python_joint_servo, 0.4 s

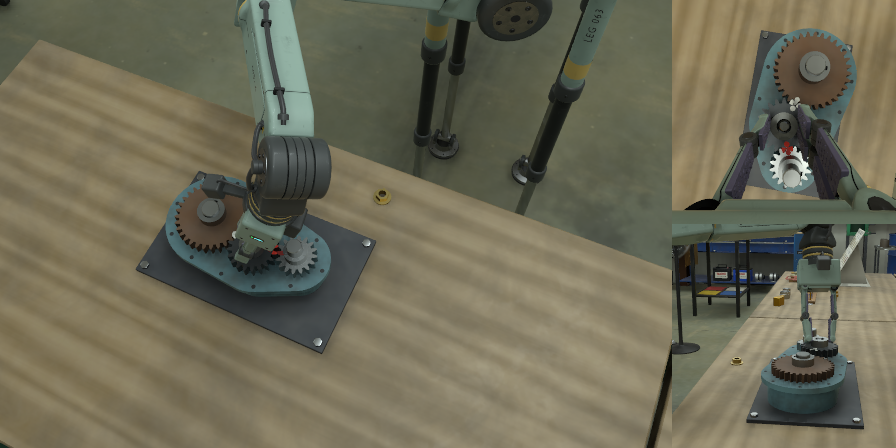R joints 67 108 -84 99 89 -102 -66, 723 -221 115, 5 -37 -93, -99 -12 0, 34. Torso joints 600. Camera 1023 90 939, -40 -22 -89, -39 92 -6
arm.servo_j([1.165, 1.891, -1.471, 1.727, 1.548, -1.778, -1.153])
arm.gripper.move(0.034)
torso.move(0.600)

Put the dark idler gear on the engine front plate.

arm.servo_j([1.166, 1.877, -1.480, 1.737, 1.531, -1.767, -1.145])
arm.gripper.move(0.024)
